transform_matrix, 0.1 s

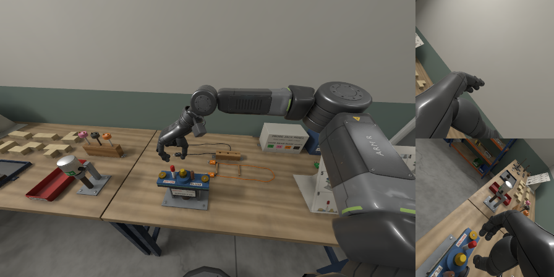R 431 -1 1081, 0 0 -100, 19 98 0, 35, tips 15 22 125, 24 72 125, 7 72 126, -10 40 66, -21 39 60. L 333 185 1447, 71 -70 -8, -70 -68 -19, 96, tips 15 12 123, 21 -106 124, 4 -106 125, -13 -107 122, -28 -104 102. Base. Head -15 38. Camera 83 -21 1429, 75 -21 -63, -26 -97 1
right matrix: -0.982 0.187 0.004 0.431 0.187 0.982 0.004 -0.001 -0.003 0.004 -1.000 1.081; gripper: 0.035; thumb: 0.015 0.022 0.125; index: 0.024 0.072 0.125; middle: 0.007 0.072 0.126; ring: -0.010 0.040 0.066; little: -0.021 0.039 0.060
left matrix: -0.079 -0.704 0.705 0.333 -0.194 -0.683 -0.704 0.185 0.978 -0.193 -0.082 1.447; gripper: 0.096; thumb: 0.015 0.012 0.123; index: 0.021 -0.106 0.124; middle: 0.004 -0.106 0.125; ring: -0.013 -0.107 0.122; little: -0.028 -0.104 0.102
base: 0.000 0.000 0.000
head: -0.262 0.662

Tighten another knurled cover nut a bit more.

right matrix: -1.000 0.022 0.003 0.435 0.022 1.000 0.003 0.011 -0.003 0.004 -1.000 1.080; index: 0.024 0.071 0.125; middle: 0.006 0.071 0.126
left matrix: -0.080 -0.705 0.705 0.332 -0.195 -0.683 -0.704 0.185 0.978 -0.194 -0.082 1.447
